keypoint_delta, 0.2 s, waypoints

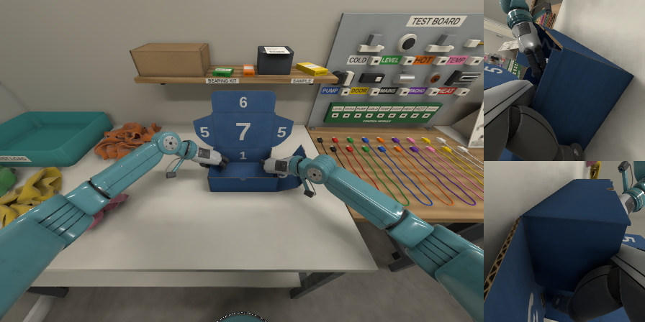R 111 462 455, -3 65 76, -99 -9 4, 0, tips 14 42 123, 22 55 124, 4 55 124. L -102 462 446, 8 90 43, -100 8 0, 26, tips 15 -29 123, 21 -71 125, 4 -70 124. Base. Head 0 44. Camera 1288, 0 69 72, 100 0 0

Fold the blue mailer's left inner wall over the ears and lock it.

R501518497501493506501493506t504520491i498487494m501495498 L488504501532498500496497500t502488497i500509498m500505499 B500500500 E500500
